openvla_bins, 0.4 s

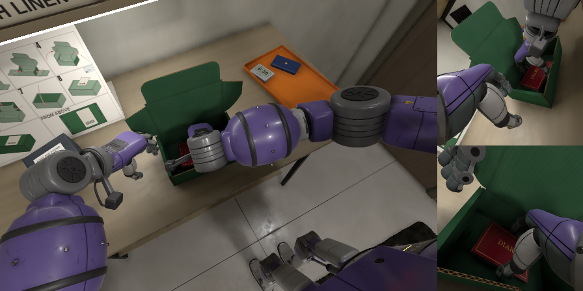R -55 15 648, 2 47 88, -22 -86 46, 75, tips 16 3 125, 21 93 126, 4 94 125, -13 91 121. L -180 42 541, 5 40 92, -38 85 -35, 50, tips 15 -14 124, 21 -80 125, 4 -79 125, -12 -80 121. Base. Camera 1500, -1 -47 -88

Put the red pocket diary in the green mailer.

128 128 128 128 128 128 213 128 113 128 129 138 127 128 136 128 128 133 128 128 128 128 128 128 128 135 128 128 128 128 128 128 128 128 128 128 128 128 128 128 128
